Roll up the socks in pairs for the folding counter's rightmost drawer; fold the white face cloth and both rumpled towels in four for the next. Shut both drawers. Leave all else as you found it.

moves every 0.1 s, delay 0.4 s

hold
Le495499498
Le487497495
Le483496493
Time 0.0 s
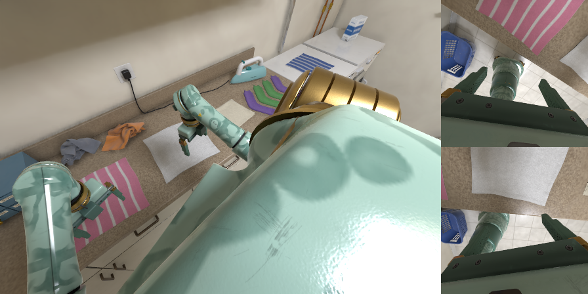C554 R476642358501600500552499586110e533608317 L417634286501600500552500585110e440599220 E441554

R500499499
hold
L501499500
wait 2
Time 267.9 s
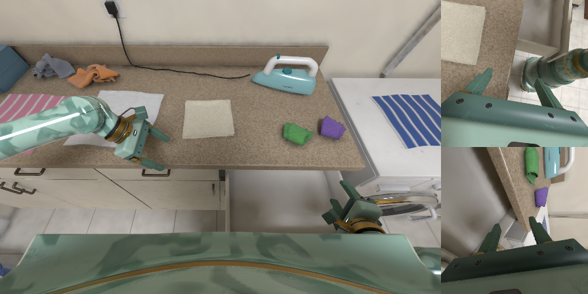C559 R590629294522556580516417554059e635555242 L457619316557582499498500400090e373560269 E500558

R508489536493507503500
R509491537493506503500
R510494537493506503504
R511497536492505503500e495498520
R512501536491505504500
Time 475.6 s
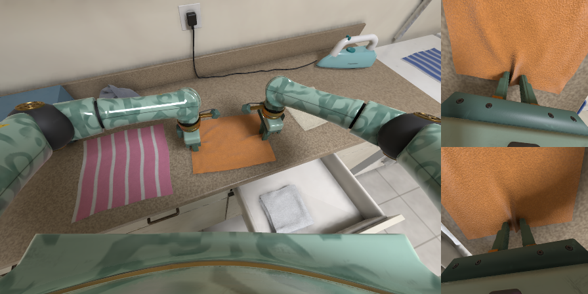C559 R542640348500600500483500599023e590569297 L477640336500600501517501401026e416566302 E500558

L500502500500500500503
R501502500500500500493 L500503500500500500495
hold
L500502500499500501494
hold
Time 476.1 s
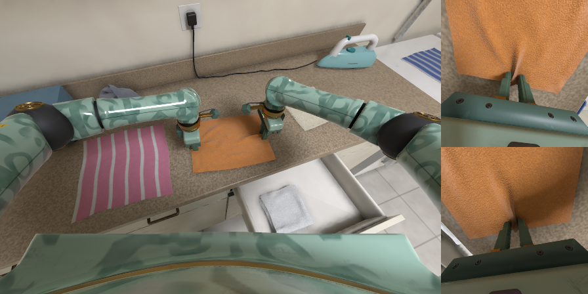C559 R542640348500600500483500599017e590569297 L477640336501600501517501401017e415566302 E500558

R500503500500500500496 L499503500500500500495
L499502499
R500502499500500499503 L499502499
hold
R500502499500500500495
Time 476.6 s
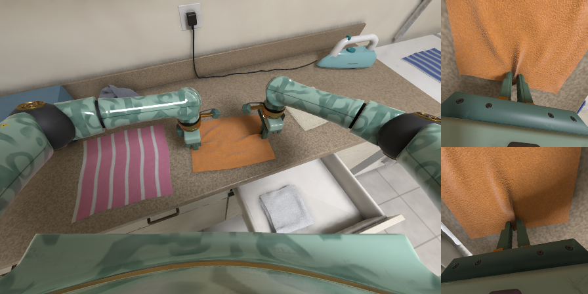C559 R542640349499600500483500599005e590569297 L477640336500600500517500401006e416566302 E500558

L499503500500500500490
hold
L499502500
R501503500
hold
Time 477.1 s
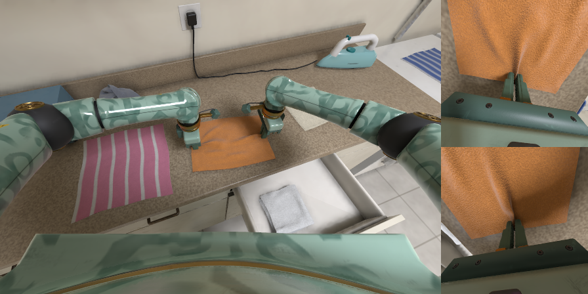C559 R542640348500600500483500599005e590569297 L477640336501600500517500401005e415566302 E500558

hold
R500502500
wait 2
R501499499 L499499500
R501494499 L499495500500500501500
R501489499 L499489500
R500483500 L500483500
R499480500 L500480500
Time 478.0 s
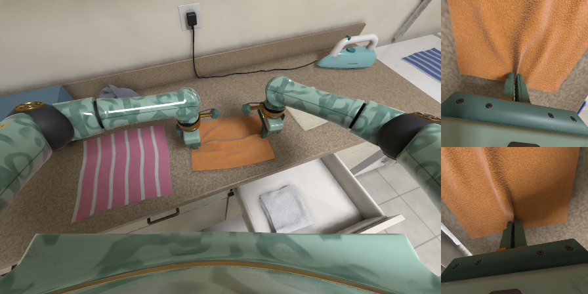C559 R542640348500600500483500599003e590569297 L477640336501600500517500401005e415566302 E500558

R499478500 L500479500499500501500
R500478501 L499478502
R500478502500499499500 L499478503
R500479503 L499478504
R499478504 L499478505
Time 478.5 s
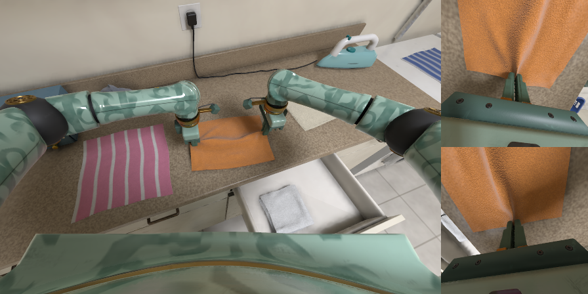C559 R542633348500600500483500599003e593565297 L476633336500600501517501401004e414561303 E500558

R499479505 L499479505
R499480507 L499480506
R498481509501500501500 L498481509501500500500
R498482512 L498483512502500500500
R497484514503500500500 L497485514503500501500
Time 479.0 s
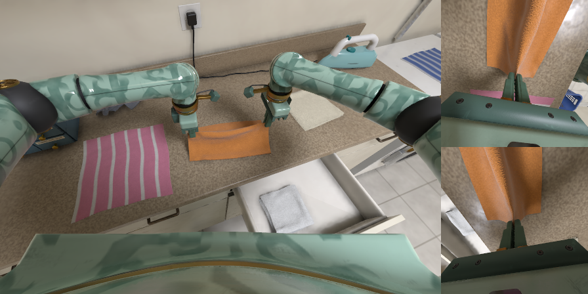C559 R542621350501600500482500598003e593559300 L476621339499600500517500401004e413554305 E500558

R496486516504500500500 L497486516504500501500
R497488516504500501500 L497487516504500501500
R497488515504500501500 L497488515504500501500
R498491512 L498491512504500500500
R498494509502500500500 L499494509503500500500
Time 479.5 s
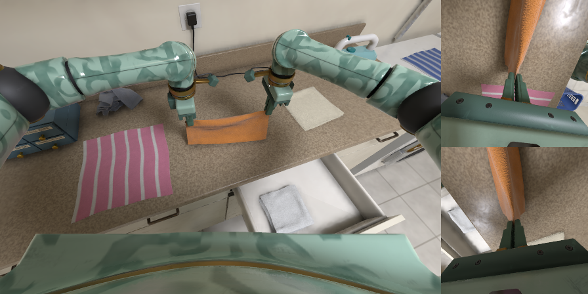C559 R541612356500600503482497598003e590554302 L475612344499600503517503401004e414549306 E500558

R499497504502500500500 L499496505
R500498501
hold
L500500499
hold
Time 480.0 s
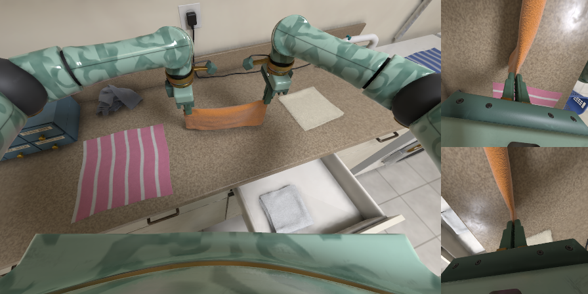C559 R540608363499600507482492598003e588553304 L474608351498600508517508402004e415547307 E500558

hold
hold
hold
hold
hold
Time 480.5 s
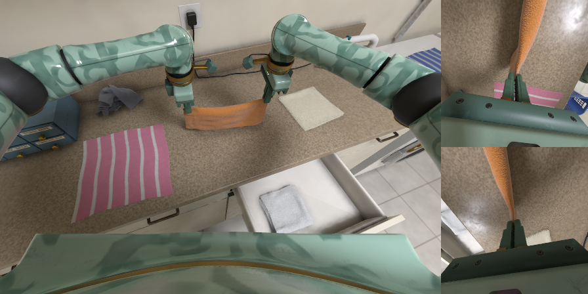C559 R540608363499600508482492598003e588553304 L474608351498600508517509402004e415547307 E500558

hold
hold
hold
hold
hold
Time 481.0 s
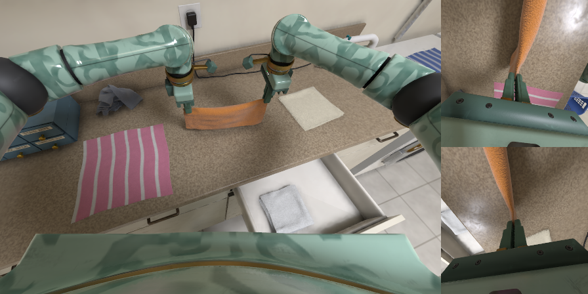C559 R540608363499600508482492598003e588553304 L474608351498600508517509402004e415547307 E500558

hold
hold
hold
hold
hold
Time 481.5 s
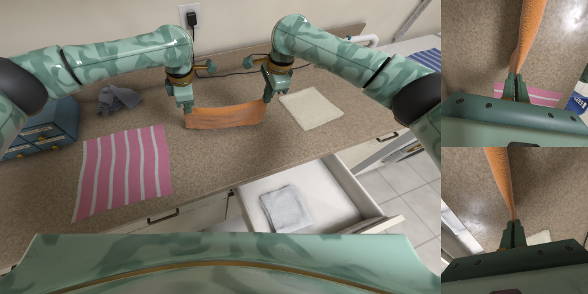C559 R540608363499600508482492598003e588553304 L474608351498600508517509402004e415547307 E500558

hold
R500501498501500501500 L500501498501500500500
R501504496502500501500 L500504495502500500500
R502507493503500501500 L500507492503500501500
R503508491504501501500 L500508490504500501500
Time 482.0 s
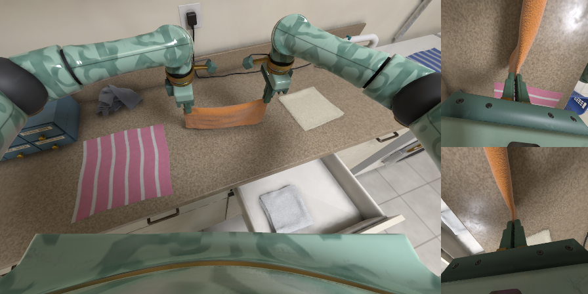C559 R540608363499600508482492598003e588553304 L474608351498600508517509402004e415547307 E500558

R503509489505501501500 L501509489505500500500
R503509487505500501500 L501509487505500500500
R503510486505500501500 L501509486505500501500
R503509487505500502500 L501509486505500501500
R503509486505500502500 L502509486506500501500
